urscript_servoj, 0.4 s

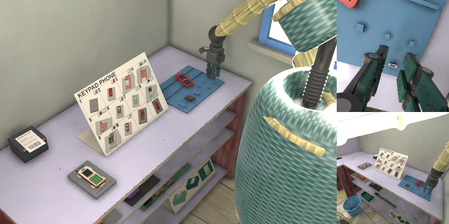R joints 128 51 -1 87 -49 -39 1, 675 -701 67, 1 0 -100, -7 -100 0, 26. Torso joints 742. Camera -107 826 1264, 43 -62 -65, -82 -58 1
servoj([2.2415, 0.8877, -0.0133, 1.5199, -0.8624, -0.6848, 0.0179])
rq_move(196)
set_torso([0.742])

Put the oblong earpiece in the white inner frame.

servoj([2.2058, 0.8917, -0.0051, 1.5015, -0.8589, -0.6665, 0.0078])
